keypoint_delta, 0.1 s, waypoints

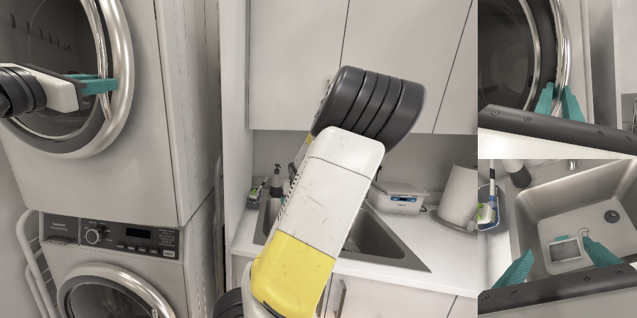R 254 403 687, 16 82 55, 96 0 -28, 96. L -311 -66 431, 17 -22 96, 95 30 -10, 18. Head -32 15. Camera 1450, 0 27 96, 100 0 0

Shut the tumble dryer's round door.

R500499499 L509498522480497503513508499 E504498
